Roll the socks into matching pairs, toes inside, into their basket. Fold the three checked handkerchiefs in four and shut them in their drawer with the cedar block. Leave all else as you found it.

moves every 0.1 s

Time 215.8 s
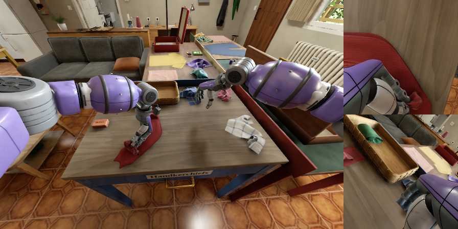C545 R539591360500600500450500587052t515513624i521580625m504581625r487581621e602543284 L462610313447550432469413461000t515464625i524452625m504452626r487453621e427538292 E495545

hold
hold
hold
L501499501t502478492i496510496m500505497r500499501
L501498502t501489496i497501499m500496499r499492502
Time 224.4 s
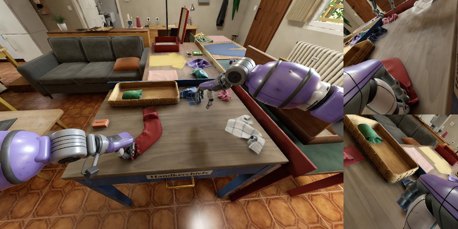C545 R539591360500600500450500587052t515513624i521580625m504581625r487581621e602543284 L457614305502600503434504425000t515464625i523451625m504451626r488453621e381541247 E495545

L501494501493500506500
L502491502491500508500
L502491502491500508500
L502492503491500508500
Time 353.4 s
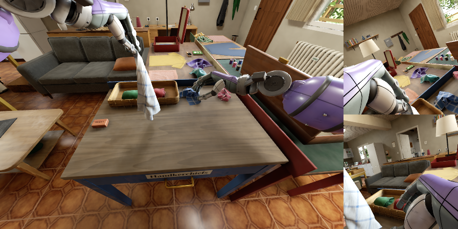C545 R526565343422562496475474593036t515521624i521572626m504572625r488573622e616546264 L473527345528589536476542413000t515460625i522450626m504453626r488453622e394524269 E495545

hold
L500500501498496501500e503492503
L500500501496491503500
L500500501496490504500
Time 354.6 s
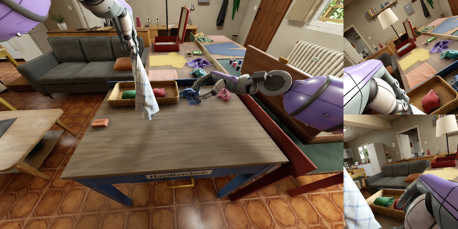C545 R526564343422562496475474593036t515521624i521572626m504572625r488573622e616546264 L472527346504597525507525403000t515460625i522450626m504453626r488453622e406513278 E495545

L501500501496491503500
L500500501496490504500
L500500502495490504500
L500501502495490504500
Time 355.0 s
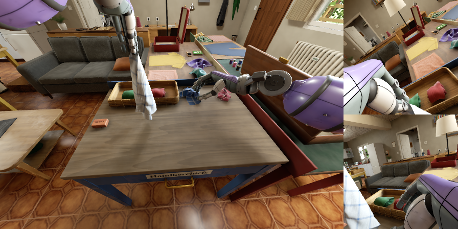C545 R526564343422562496475474593036t515521624i521572626m504572625r488573622e616546264 L471527346496598518520519404000t515459625i522450626m504453626r488453622e413509282 E495545

L500500501496490504500
L500500501496490503500e516489505
L500500502495490503500
L500500502495490503500e516487503
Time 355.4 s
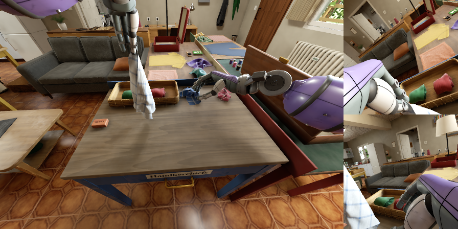C545 R526564343422562496475474593036t515521624i521572626m504572625r488573622e616546264 L471527346490599511532514406000t515459625i522450626m504453626r488453622e420505284 E495545

L500501502496491504500e516484501
R500500500 L500500501496491504500e515483499
L500500501496490503500e517485500
L500500502496490503500
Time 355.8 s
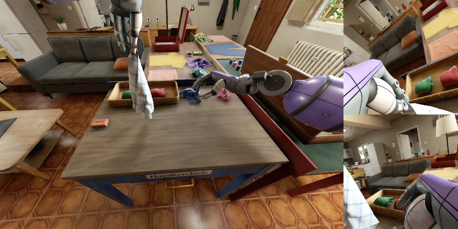C545 R526564343422562496475474593036t515521624i521572626m504572625r488573622e616546264 L471527347483599502547510412000t515459625i522450626m504453626r488453622e427499284 E495545

L499501502495490504500e519490502
L499501502495490504500e520488500
L499500502496490504500
L500500502496491503500
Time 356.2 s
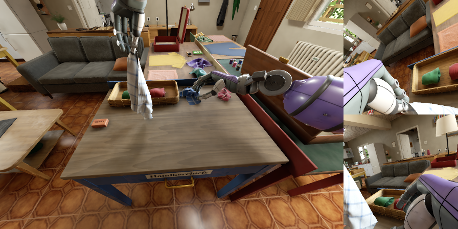C545 R526564343422562496475474593036t515521624i521572626m504572625r488573622e616546264 L470527347478597492559507419000t515459625i522450626m504453626r488453622e435495285 E495545

L500500502496491503500e519495502
L500501501497494502500
hold
hold
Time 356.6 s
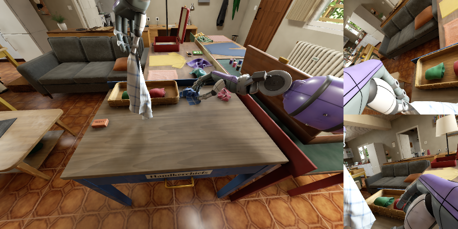C545 R526564343422562496475474593036t515521624i521572626m504572625r488573622e616546264 L470528347477596487564505423000t515459625i522450626m504453626r488453622e440494286 E495545

hold
hold
hold
hold
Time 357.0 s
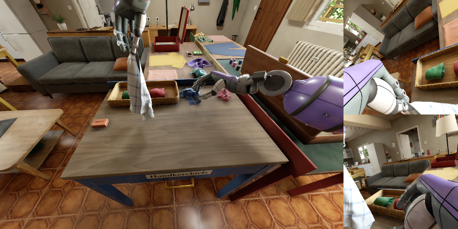C545 R526564343422562496475474593036t515521624i521572626m504572625r488573622e616546264 L470528347477596487564505423000t515459625i522450626m504453626r488453622e440494286 E495545

hold
hold
hold
hold
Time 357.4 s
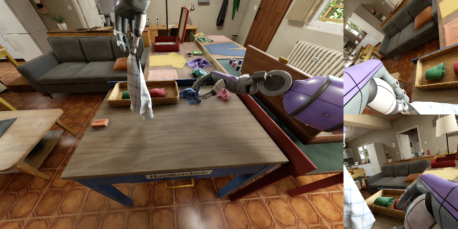C545 R526564343422562496475474593036t515521624i521572626m504572625r488573622e616546264 L470528347477596487564505423000t515459625i522450626m504453626r488453622e440494286 E495545

hold
hold
hold
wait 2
R496503497500506502500t500498500i500502500m500502500r500502500 L500500500500498500500
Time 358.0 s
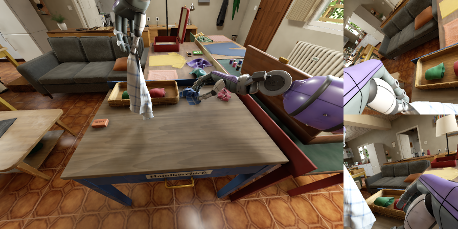C545 R526565343422562497476474594036t515521624i521572626m504573625r488573622e616546264 L470528347477596487564505424000t515459625i522450626m504453626r488453622e440494286 E495545

R491505493500511504500 L501500500501496499500
R490504490500511505500 L501500500501495499500
R490503490500509505500 L501500500501495499500
R490503492500509504500 L501501501500496499500
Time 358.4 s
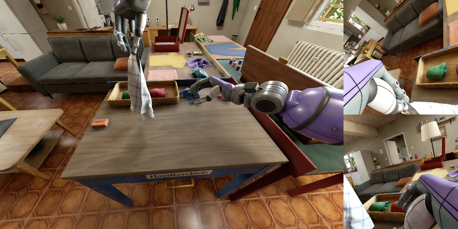C545 R521566340418557510493473596040t515519624i521574626m504574625r488575622e618546261 L470528347480597487570505428000t515459625i522450626m504453626r488453622e442494286 E495545

R489504491500511505500 L501500501500496499500
R488505490501513506500 L501500500501495499500e505496498
R488505491501514506500 L501500500501494498500
R487504490501515506500 L501500500501494498500e506494498
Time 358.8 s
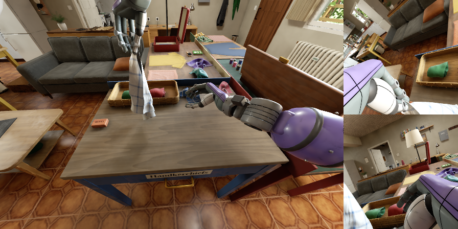C545 R516568336417550526514473595040t515519624i521574626m504574625r488575622e615559259 L471528347483598486575504434000t515459625i522450626m504453626r488453622e444493286 E495545

R487504490501515506500 L502500500501494498500
R487505491500514506500 L501500500501494499500
R487506490500514506500 L501500500501494499500
R487505490501514505500 L501500500501494498500
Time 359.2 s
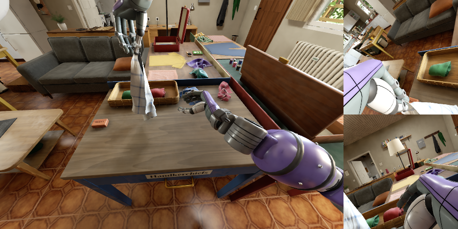C545 R511570332421542544536475590040t515519624i521574626m504574625r488575622e606576256 L472528347486598486581503441000t515459625i522450626m504453626r488453622e446493286 E495545

R486505490501514505500e468536497 L502500500501495498500
R485505490500513505500 L501500500501495499500
R485505489500513506500 L501501500500494499500
R486506489500514506500 L501501500500494498500
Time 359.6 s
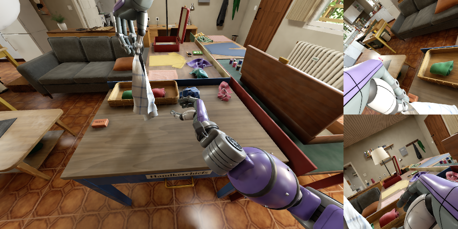C545 R506571329427537558553478582040t515519624i521574626m504574625r488575622e591592254 L472528347489598486585502447000t515459625i522450626m504453626r488453622e448493287 E495545

R486505490500514505500 L501500501501494498500
R485505490500514505500 L501500501501494499500e507498499
R485506490501514506500 L501500500501494499500
R486506490501514506500e459516489 L502500500501495498500
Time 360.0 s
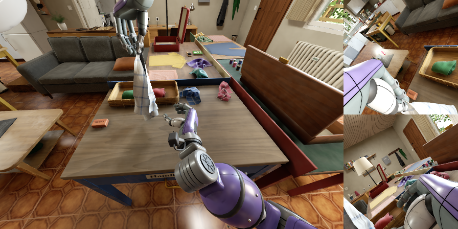C545 R500574324440530574573484566040t515519624i521574626m504574625r488575622e571603249 L473528348493599487590500456000t515459625i522450626m504453626r488453622e450493287 E495545

R486505490500513505500e461512491 L501500500501495498500e505498499
R485504491500513505500e463508495 L501500500501494499500
R485505491500514506500e463505496 L502499500501494499500
R485505490500514506500e463504494 L502500500501494498500e506498499
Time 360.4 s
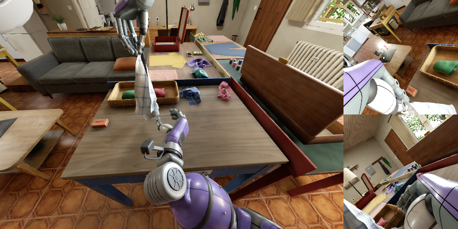C545 R494575321454525585586490549040t515519624i521574626m504574625r488575622e555607246 L474529348497599488593499464000t515459625i522450626m504453626r488453622e453493286 E495545

R485505490500514506500 L501501500501494498500
R486504491500514506500 L501500500501495499500
R486505491500513505500e468498499 L501500500501495499500e506498499
R486505491500513505500e474495507 L501500500501495498500
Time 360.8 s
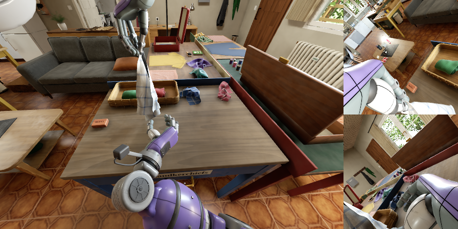C545 R489577317471522593595498531040t515519624i521574626m504574625r488575622e540607243 L474528348500599489596497472000t515459625i522450626m504453626r488453622e455492286 E495545

R491502494501508504500e483495507 L501500500500496499500
R496500498500503501500
hold
R501500501
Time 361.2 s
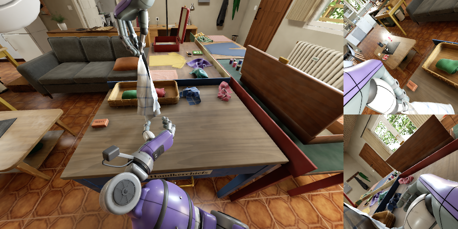C545 R487578316475521595597500525040t515519624i521574626m504574625r488575622e535606245 L475529348501599489597496474000t515459625i522450626m504453626r488453622e456492286 E495545

hold
hold
hold
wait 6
R498501508501501501500t500504500i500496500m500497500r500496500e500497512
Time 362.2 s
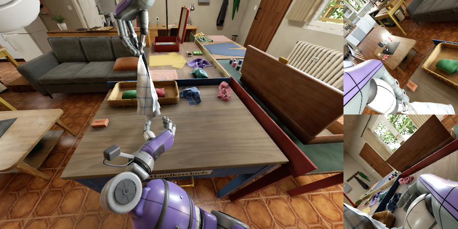C545 R487578316475521595597500525040t515519624i521574626m504574625r488575622e535606245 L475529348500599489596497474000t515459625i522450626m504453626r488453622e456492286 E495545

R495502516503503501500t500505500i500495500m500495500r500495500e499493523
R495502520503504501500t500505500e498491527
R495502520503504501500m501500500e497490526
R495502520503504500500t500508499i500495499m501499500e497489525 L500500500
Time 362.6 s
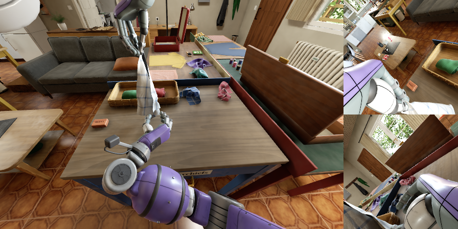C545 R486578325481516597598500519030t515525624i521569626m504571625r488570622e535603255 L475529348500599489596497474000t515459625i522450626m504453626r488453622e456492286 E495545

R495502519503503500500t500501500i500499500m500499500e497489523
R496502516t500499500e498491518
R498502514i500502500e500492514
R498502513499500500500e500493512
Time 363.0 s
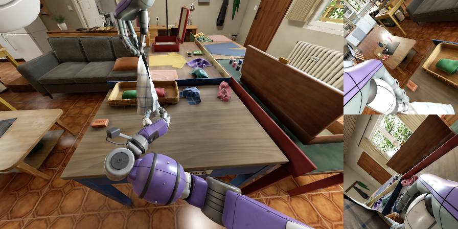C545 R484579332483514598598500517029t515525624i521568625m504569625r488570622e534599264 L475529348500599489596497474000t515459625i522450626m504453626r488453622e456492286 E495545

R498501512e499493512
R497501512500500500500e500493511
R498502512e500494510
R499501508e500496506
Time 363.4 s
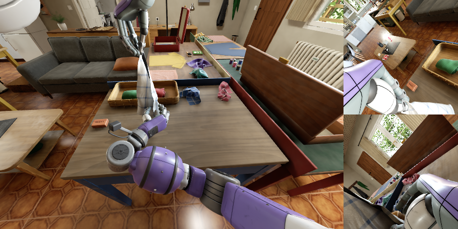C545 R483580337483514598599500517029t515525624i521569625m504569625r488570622e534596269 L475529348500599489596497474000t515459625i522450626m504453626r488453622e456492286 E495545

hold
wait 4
Rr500499500
Rt500505500i500496500m500496500r500495500
hold
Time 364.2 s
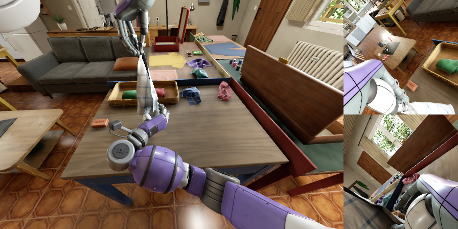C545 R483580337483514598599500517028t515525624i521568625m504569625r488568622e534595269 L475529348500599489596497474000t515459625i522450626m504453626r488453622e456492286 E495545

Ri500496500m500496500r500495500
Rt500504500i500495500m500495500r500495500
Rt500504500r500495500
Ri500495500m500495500r500495500
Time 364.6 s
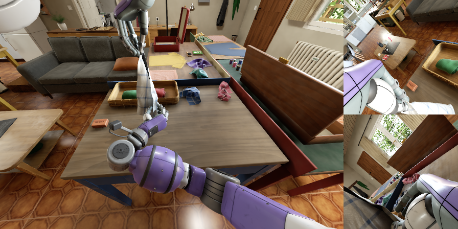C545 R483580337483514598599500517016t515531624i521562625m504562625r488562622e534595269 L475529348500599489596497474000t515459625i522450626m504453626r488453622e456492286 E495545

Rt500504500i500495500m500495500r500495500
Rt500504500i500495500m500495500r500495500
Rt500504500i500495500m500495500r500495500
Rt500504500i500495500m500495500r500494500
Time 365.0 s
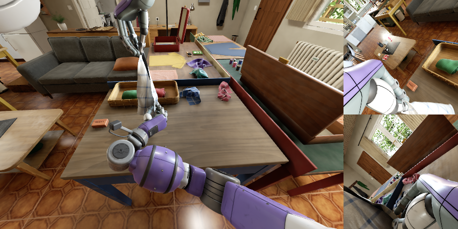C545 R483580337483514598599500517006t515536624i521556625m504557625r488556622e534595269 L475529348500599489596497474000t515459625i522450626m504453626r488453622e456492286 E495545

Rt500504500i500495500m500495500
Rt500504500i500495500m500495500
Rt500505500i500494499m500495500r500496500
Rt500505500i500494499m500495500r500495500
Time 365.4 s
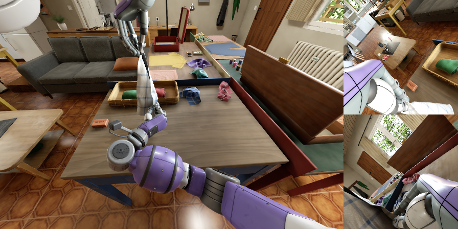C545 R483580337483514598599500517000t515538625i521552626m504551626r488551622e534595269 L475529348500599489596497474000t515459625i522450626m504453626r488453622e456492286 E495545

Rt500507499m500495499
Rt500508498i500494498m501498499
Rt501515495i499491497m501496498
Rt502522492i498488495m501495497
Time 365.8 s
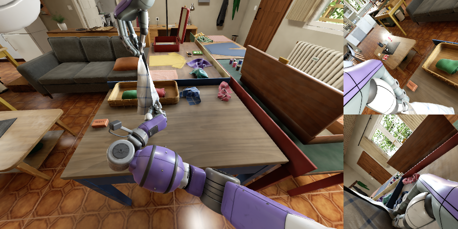C545 R483580337483514598599500517000t515538626i522550626m504549626r488547622e534595269 L475529348500599489596497474000t515459625i522450626m504453626r488453622e456492286 E495545

Rt502522491i498488495
Ri499487495
Rt502521492
hold
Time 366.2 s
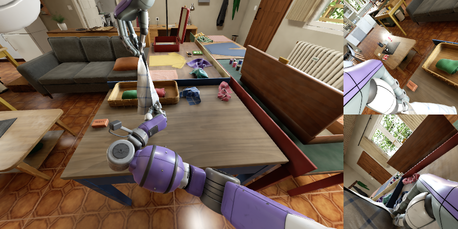C545 R483580337483514598599500517000t515540625i522551626m504548625r488547622e534595269 L475529348500599489596497474000t515459625i522450626m504453626r488453622e456492286 E495545

hold
hold
hold
hold
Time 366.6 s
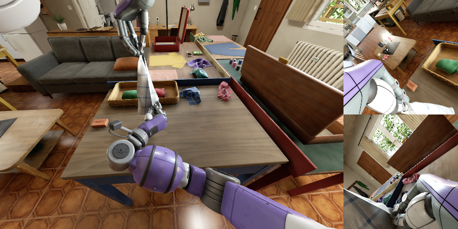C545 R483580337483514598599500517000t516541625i523550626m504548625r488547622e534595269 L475529348500599489596497474000t515459625i522450626m504453626r488453622e456492286 E495545

hold
hold
hold
hold
hold
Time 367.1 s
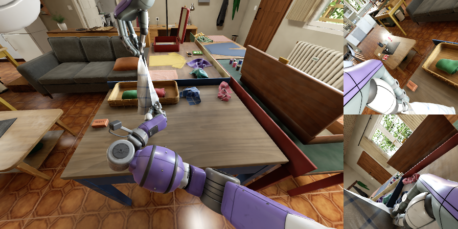C545 R483580337483514598599500517000t516541625i523550626m504548625r488547622e534595269 L475529348500599489596497474000t515459625i522450626m504453626r488453622e456492286 E495545

hold
hold
hold
R505498499497496497500 L497501498501504499500
R511495498495492493500e519506498 L495501496502507499500
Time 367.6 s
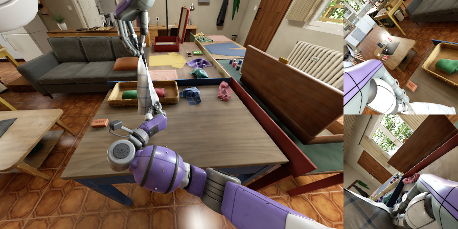C545 R483580337482514597598499518000t516541625i523550626m504548625r488547622e536596269 L475529348500599489596497473000t515459625i522450626m504453626r488453622e454492286 E495545

R514494498494491491500e522508494 L494501495502509499500
R514494499494491492500 L495501495502509499500
R513494499495491492500 L494501495501509499500
R513495499495492492500 L494502495501509498500
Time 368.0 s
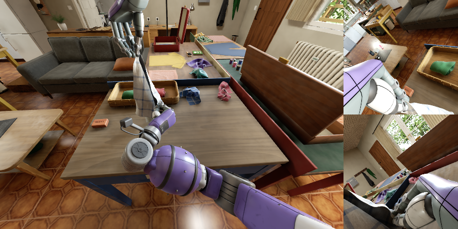C545 R489578337472526592594490532000t515541625i523550626m504548625r488547622e545598268 L472529346501600492592496461000t515459625i522450626m504453626r488453622e444489284 E495545

R513494499494492491500 L494502495502508498500e480494492
R512492499494491491500 L495502495502508499500
R512492499494491492500 L496503494501509499500
R512492500494491492500e518497500 L495503495501509499500
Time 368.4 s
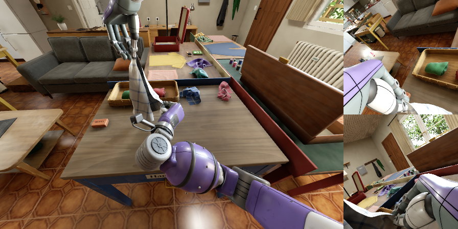C545 R494575336463540584586481547000t515541625i523550626m504548625r488547622e555596270 L470530343502600494585496447000t515459625i522450626m504453626r488453622e436487281 E495545

R511493500494491492500e514500497 L495503495502509499500
R511492500494491492500e514498499 L495503495502509499500
R511492500495491492500e515495504 L496504495501509499500
R510491500495491492500e516492508 L496504495501509498500
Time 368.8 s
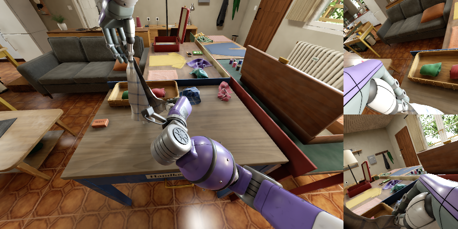C545 R499572335458551575576475560000t515542625i523550626m504549625r488547622e561595270 L468532341502600497577496436000t514459625i522450626m504453626r488453622e428487278 E495545

R510491500494491491500e515490509 L496505495501509498500
R510491500494492492500e514489509 L496504495502508499500
R511491500494492492500 L496505494502509499500
R510491499494491492500 L497504495502509499500
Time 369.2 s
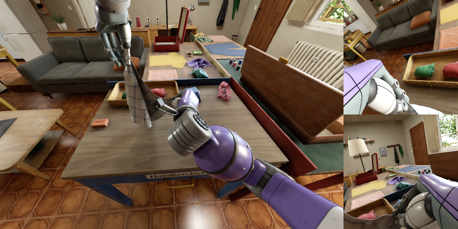C545 R503569335456563564564472571000t514542625i523550626m504549625r488547622e568591274 L466534339504600499567497426000t514459625i522450626m504452626r488453622e420489275 E495545

R509491500494491491500 L497505495501509499500
R509490500494491491500 L498506495501509499500e484509496
R509490500494491492500 L498506494502509499500e483512497
R508490500494491492500 L497506494502509499500e484512497
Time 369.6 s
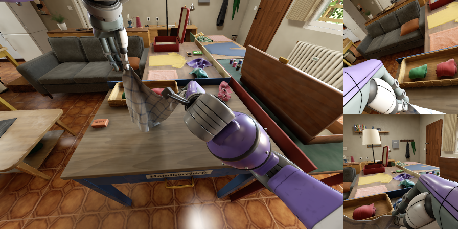C545 R507565334457574552550472582000t514542624i523550626m504549625r488547622e573585278 L465536337505600501557498418000t514459625i522450626m504452626r488453622e414492273 E495545

R508490500494491492500e514479513 L497505495501508499500
R508490500493491491500e514478514 L497506495501509499500
R508489501494491491500 L498506495502509498500
R507489501494491492500 L499507494502509498500
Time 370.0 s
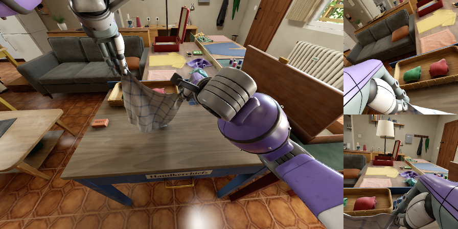C545 R510561334460582541537474589000t514542624i523550626m504549625r488547622e577577283 L464539335507600502546499411000t514459625i522450625m504452626r488453622e407496271 E495545

R506489500494491492500 L499507494501509499500
R507489500494491492500 L499507495501509499500
R507489500494491492500e509478510 L499506495502509499500
R506489500494491492500e513473510 L499507495502509499500
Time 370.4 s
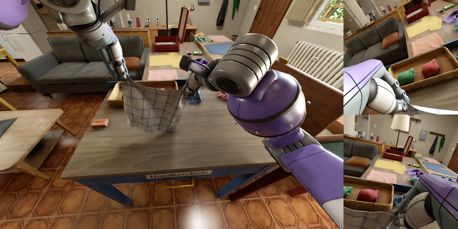C545 R513557333466590528521478595000t514542624i523550626m504549626r488547622e580569288 L464542332509600504534501406000t514459625i522450625m504452626r488453622e402499268 E495545

R505489500494491492500e513470510 L500507495502508499500
R505489501494491491500e511469509 L500507495502509499500
R504489501494491492500e510470507 L501507494501509499500
R504488500494491492500e508471506 L501508494501509498500
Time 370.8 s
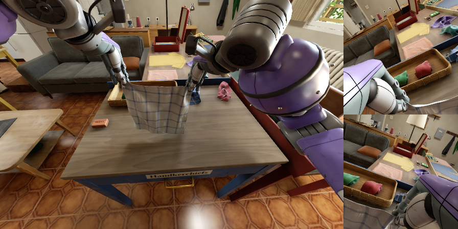C545 R516553333475596516505485599000t514543624i523550626m504549626r488547622e585556291 L464545330511599506521503402000t514459625i522451625m504452626r488453622e397502265 E495545

R505489500493491492500e506471506 L501508494502509498500
R504489500494492492500e505473505 L500507495502508499500
R503493500497495495500e503484502 L500504497501505499500
Re502495500
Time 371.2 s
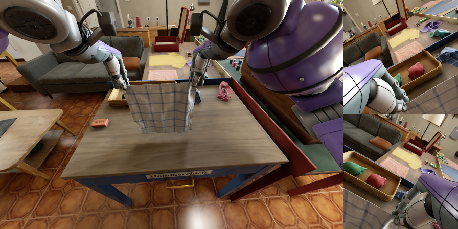C545 R518548332486599504491494599000t514543624i523550626m504549626r488547622e587546293 L464548328514599507509505401000t513459625i522451625m504452626r488453622e394506262 E495545

L500501500500500500500
L500500500
hold
hold
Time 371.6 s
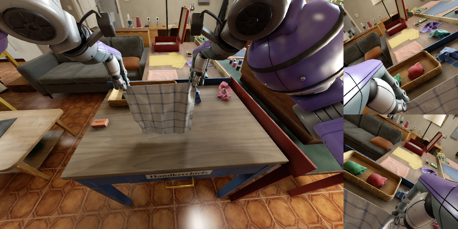C545 R518548332486599504491495599000t514543624i523550626m504549626r488547622e587546293 L464548328514599507509505401000t513459625i522451625m504452626r488453622e394506262 E495545

hold
hold
R500504497499500500500 L501504497499500500500
R500508494498500500500e505498497 L501508494498500500500
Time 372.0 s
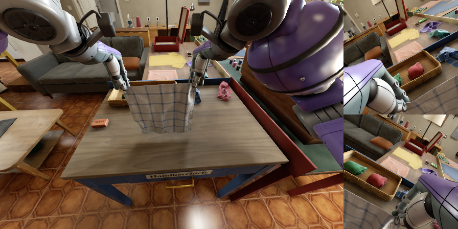C545 R518548332486599504491495599000t514543624i523550626m504549626r488547622e588546293 L464548328514599506509505401000t513459625i522451625m504452626r488453622e394506262 E495545

R500509493497500500500e509496496 L501509493498500500500
R500508493e506496497 L501509493498500500500
R500508493498500500500e506498497 L500509493497500500500
R500509494497500500500e506497497 L500509494497500500500
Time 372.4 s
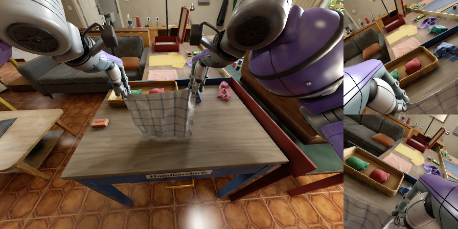C545 R518552329486599500491498600000t514543624i523550626m504549626r488547622e591545292 L465552324514599503509501400000t513459625i522451625m504452626r488453622e393507262 E495545

R500509500e506495497 L500509500
R500510507e505498497 L500510507
R499510511 L499510512
R499510512 L499510512
